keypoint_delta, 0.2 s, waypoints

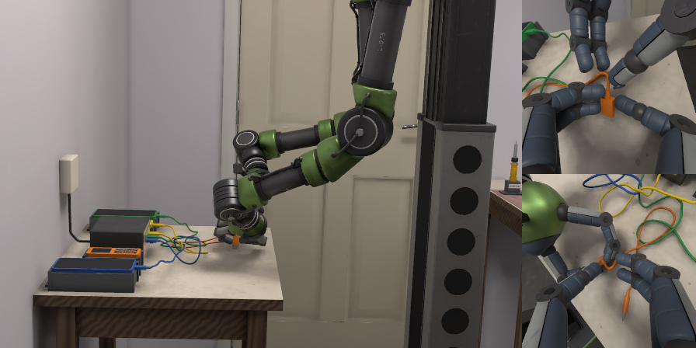R -42 468 1950, -34 76 -56, -78 11 62, 19, tips 0 -19 145, 12 17 147, -12 17 147. L -46 508 1932, -25 53 81, 95 29 10, 11, tips 0 15 129, 12 -12 130, -12 -15 131. Base. Camera 1347, 1 17 98, 100 -3 0

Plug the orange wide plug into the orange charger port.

R506489506504500498497501504t500499500i500501500m500501500 L500500500489497499511503501t500498499i500500499m500503499
